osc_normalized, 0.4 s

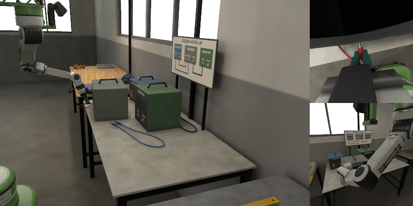R 650 322 66, 36 -2 -93, -7 -100 0, 14. Base. Camera 492 -1631 655, 34 89 -29, 94 -35 3

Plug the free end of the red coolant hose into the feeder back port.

[0.036, -0.005, 0.005, 0.001, 0.015, -0.002, 1.00, 0.000, 0.000, 0.000]
